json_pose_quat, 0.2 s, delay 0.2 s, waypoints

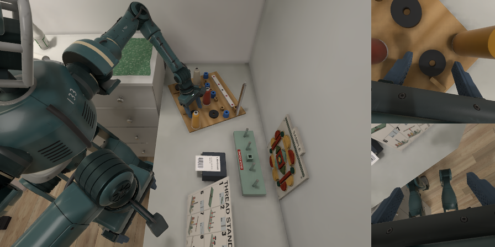R 399 -99 374, 0 0 -100, 0 -100 0, 110. L 305 454 41, 33 -8 -94, -25 -97 0, 68. Base. Camera 553 -143 858, -26 51 -82, 91 41 -4
{"right": {"position": [0.399, -0.099, 0.374], "rotation": [0.000, -1.000, 0.000, 0.000], "gripper": 0.110}, "left": {"position": [0.305, 0.454, 0.041], "rotation": [0.020, 0.977, -0.127, 0.171], "gripper": 0.068}, "base": [0.000, 0.000, 0.000]}

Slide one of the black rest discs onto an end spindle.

{"left": {"position": [0.305, 0.453, 0.025], "rotation": [0.020, 0.977, -0.126, 0.170]}, "base": [-0.001, 0.000, 0.000]}
